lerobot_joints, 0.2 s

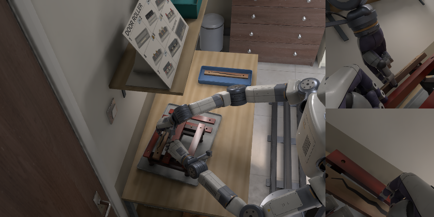R joints 67 20 -55 66 29 -81 52, 742 -178 139, 0 0 -100, 95 -32 0, 15, tips 14 27 124, 16 69 125, 7 45 63, -10 41 57, -21 41 52. L joints 60 14 -73 68 -141 4 -159, 707 -115 134, 48 -54 -69, -46 52 -72, 0, tips 21 -44 81, 20 -50 125, 6 -44 74, -10 -40 66, -22 -38 59. Torso joints 684. Base. Camera 561 825 1504, 11 -65 -75, -99 -5 -10
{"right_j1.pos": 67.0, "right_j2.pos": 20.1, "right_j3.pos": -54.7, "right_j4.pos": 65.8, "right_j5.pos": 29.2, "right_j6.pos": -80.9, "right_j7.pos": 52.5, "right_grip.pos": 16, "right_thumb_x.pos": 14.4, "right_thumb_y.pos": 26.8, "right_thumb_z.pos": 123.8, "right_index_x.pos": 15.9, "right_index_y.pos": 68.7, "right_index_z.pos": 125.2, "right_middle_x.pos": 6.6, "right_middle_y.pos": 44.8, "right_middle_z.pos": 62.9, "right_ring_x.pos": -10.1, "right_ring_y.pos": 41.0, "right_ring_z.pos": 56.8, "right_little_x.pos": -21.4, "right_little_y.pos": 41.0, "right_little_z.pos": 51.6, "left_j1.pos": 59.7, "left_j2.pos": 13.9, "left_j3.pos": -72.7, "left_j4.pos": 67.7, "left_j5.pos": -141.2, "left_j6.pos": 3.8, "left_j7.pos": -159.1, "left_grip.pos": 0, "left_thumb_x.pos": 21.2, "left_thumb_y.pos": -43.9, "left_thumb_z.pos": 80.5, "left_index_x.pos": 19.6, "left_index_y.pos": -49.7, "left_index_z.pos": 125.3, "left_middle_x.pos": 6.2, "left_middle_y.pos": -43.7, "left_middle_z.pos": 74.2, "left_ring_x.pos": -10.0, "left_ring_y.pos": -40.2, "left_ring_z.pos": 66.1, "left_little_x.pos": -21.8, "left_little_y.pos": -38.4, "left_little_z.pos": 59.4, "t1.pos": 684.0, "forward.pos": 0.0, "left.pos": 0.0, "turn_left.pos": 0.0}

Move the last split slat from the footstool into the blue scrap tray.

{"right_j1.pos": 67.1, "right_j2.pos": 20.0, "right_j3.pos": -54.7, "right_j4.pos": 65.4, "right_j5.pos": 29.3, "right_j6.pos": -80.7, "right_j7.pos": 52.3, "right_grip.pos": 0, "right_thumb_x.pos": 19.6, "right_thumb_y.pos": 65.3, "right_thumb_z.pos": 106.7, "right_index_x.pos": 22.0, "right_index_y.pos": 29.5, "right_index_z.pos": 106.6, "right_middle_x.pos": 6.6, "right_middle_y.pos": 44.4, "right_middle_z.pos": 63.4, "right_ring_x.pos": -10.2, "right_ring_y.pos": 42.1, "right_ring_z.pos": 56.2, "right_little_x.pos": -21.2, "right_little_y.pos": 41.5, "right_little_z.pos": 51.0, "left_j1.pos": 59.5, "left_j2.pos": 13.7, "left_j3.pos": -73.6, "left_j4.pos": 66.8, "left_j5.pos": -141.0, "left_j6.pos": 3.8, "left_j7.pos": -159.1, "left_grip.pos": 0, "left_thumb_x.pos": 21.2, "left_thumb_y.pos": -44.6, "left_thumb_z.pos": 80.4, "left_index_x.pos": 19.3, "left_index_y.pos": -35.0, "left_index_z.pos": 119.1, "left_middle_x.pos": 5.7, "left_middle_y.pos": -43.3, "left_middle_z.pos": 74.1, "left_ring_x.pos": -10.0, "left_ring_y.pos": -40.2, "left_ring_z.pos": 66.0, "left_little_x.pos": -22.3, "left_little_y.pos": -38.1, "left_little_z.pos": 60.2, "t1.pos": 683.5, "forward.pos": 0.0, "left.pos": 0.0, "turn_left.pos": 0.0}
